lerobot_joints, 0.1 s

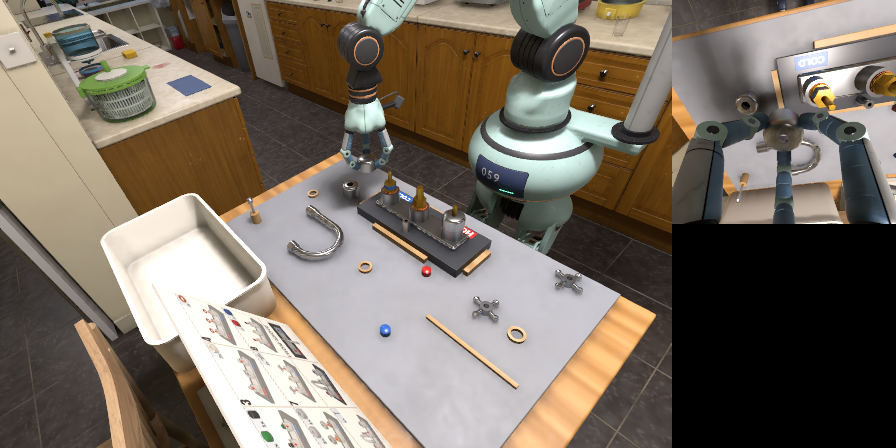R joints 21 20 112 2 43 -72, 418 -157 1010, 1 0 -100, 64 77 0, 39, tips 0 -28 146, 23 14 146, -24 14 146. Torso joints 314. Base. Camera 896 406 1472, -41 -63 -66, -77 62 -12
{"j1.pos": 20.6, "j2.pos": 20.0, "j3.pos": 112.4, "j4.pos": 2.5, "j5.pos": 42.8, "j6.pos": -72.3, "grip.pos": 28, "thumb_x.pos": 0.0, "thumb_y.pos": -27.9, "thumb_z.pos": 146.1, "index_x.pos": 23.3, "index_y.pos": 13.5, "index_z.pos": 146.2, "middle_x.pos": -24.3, "middle_y.pos": 14.1, "middle_z.pos": 146.2, "t1.pos": 313.9, "forward.pos": 0.0, "left.pos": 0.0, "turn_left.pos": 0.0}

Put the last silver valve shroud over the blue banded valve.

{"j1.pos": 17.0, "j2.pos": 16.1, "j3.pos": 115.0, "j4.pos": 2.6, "j5.pos": 44.4, "j6.pos": -74.4, "grip.pos": 17, "thumb_x.pos": 0.0, "thumb_y.pos": -18.2, "thumb_z.pos": 143.0, "index_x.pos": 10.3, "index_y.pos": 6.0, "index_z.pos": 140.9, "middle_x.pos": -11.4, "middle_y.pos": 6.6, "middle_z.pos": 141.4, "t1.pos": 313.9, "forward.pos": -0.1, "left.pos": 0.0, "turn_left.pos": 0.0}
